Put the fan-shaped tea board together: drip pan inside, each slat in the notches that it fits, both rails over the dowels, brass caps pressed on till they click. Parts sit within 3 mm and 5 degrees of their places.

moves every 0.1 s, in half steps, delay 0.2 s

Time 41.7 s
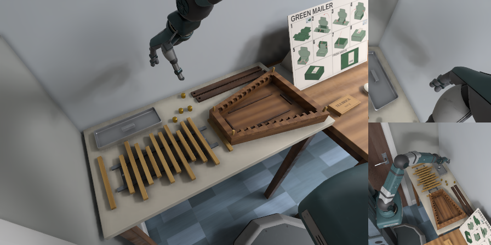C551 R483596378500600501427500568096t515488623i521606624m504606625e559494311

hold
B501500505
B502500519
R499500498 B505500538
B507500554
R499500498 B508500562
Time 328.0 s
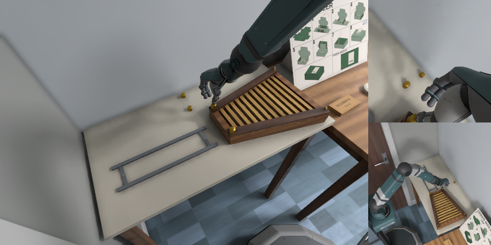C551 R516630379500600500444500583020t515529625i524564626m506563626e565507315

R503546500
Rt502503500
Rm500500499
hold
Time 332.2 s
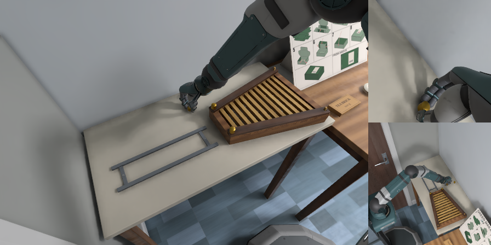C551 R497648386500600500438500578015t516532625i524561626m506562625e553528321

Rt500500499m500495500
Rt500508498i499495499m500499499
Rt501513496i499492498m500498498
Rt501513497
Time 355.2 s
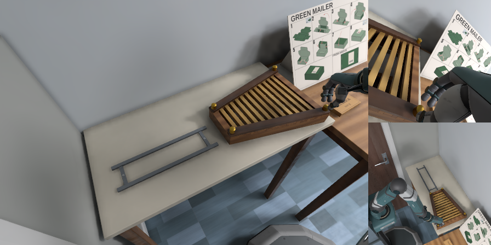C551 R609629367500600500509500600018t515530624i524564625m506563625e607493312

R503510518
R501516509
R501518504
R500526500
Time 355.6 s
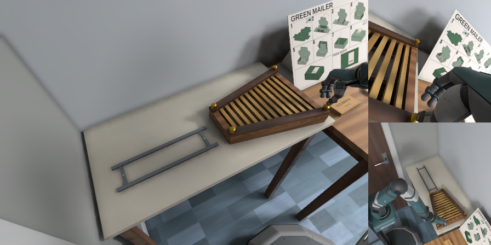C551 R610630371500600500510500600019t515529625i524564625m506563625e608494313

R500534500
R502536499t500502500
Rt501503500
hold
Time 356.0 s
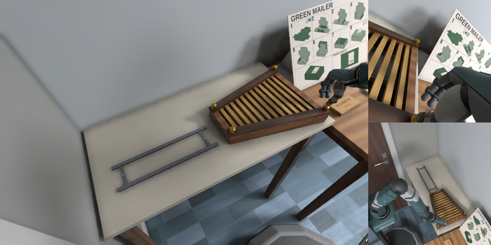C551 R609630371500600500510500600020t514529624i524564625m506563625e608494314

Rt501502501
hold
R502528503t501487501i499513500m500514500
R504514502t502472500i499523500m500524500
R503502500t502468500i500522500
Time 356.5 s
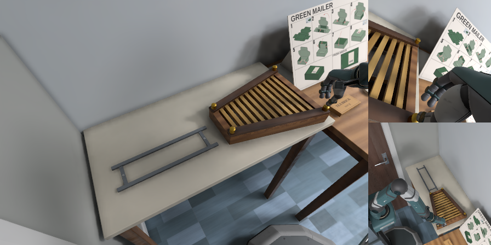C551 R609630370500600499510501600019t514530624i524564625m506564625e608495314

R501492494t502467499m500513500
R499476496t500486499
R498464501t499503500i500501500
R486452508500496500500t499508501
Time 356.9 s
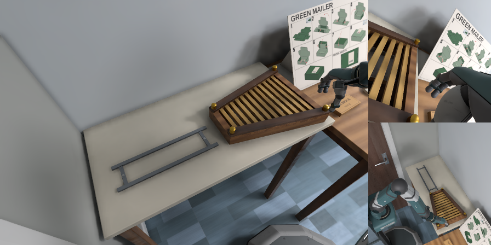C551 R610629371500600499510500600075t516498624i524588626m506587626e608494313

R466440514500492500500t499507501
R446440521500488500500
R432448529500484500500t500502500
R430458530500484500500
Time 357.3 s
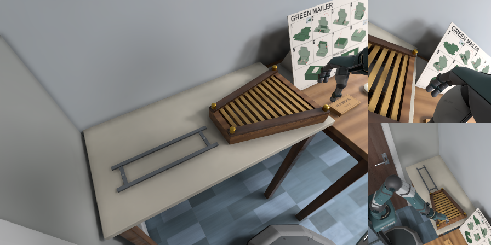C551 R605618373500600500506500600069t515504624i524588626m506588626e606488305

R439466524500486500500
R451474518500490500500
R465484513500492500500
R479490508
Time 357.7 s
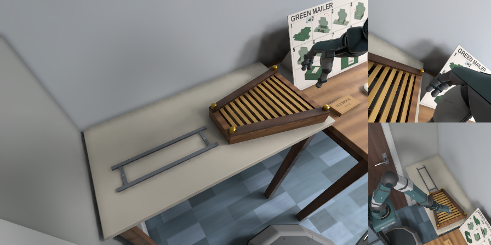C551 R592610378500600500495500600068t515506624i524588626m506588626e601485300

hold
hold
hold
R498502501500500500500
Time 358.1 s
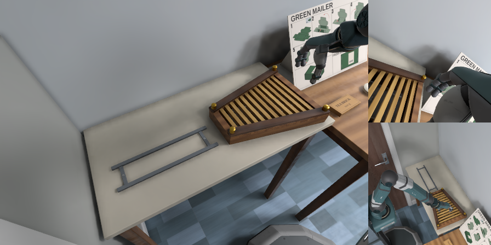C551 R589608379500600500492500600068t515506624i524588626m506588626e599484299

hold
R500500500
hold
hold
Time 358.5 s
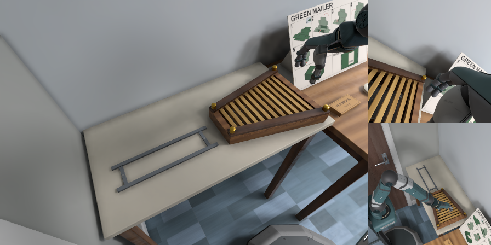C551 R588608380500600500492500600068t515506624i524588626m506588626e599485299

hold
hold
hold
hold
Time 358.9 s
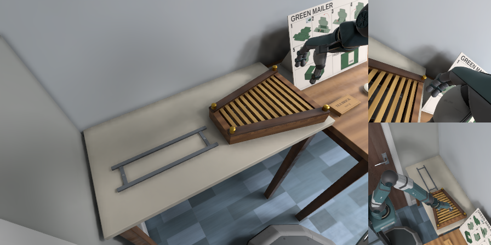C551 R589608380500600500492500600068t515506624i524588626m506588626e599485299

hold
hold
hold
hold
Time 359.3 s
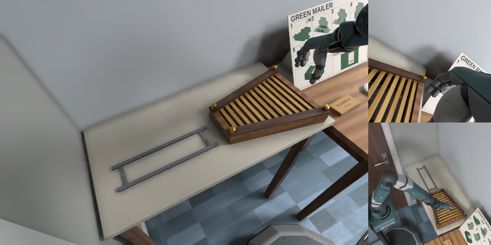C551 R589608380500600500492500600068t515506624i524588626m506588626e599485299

done
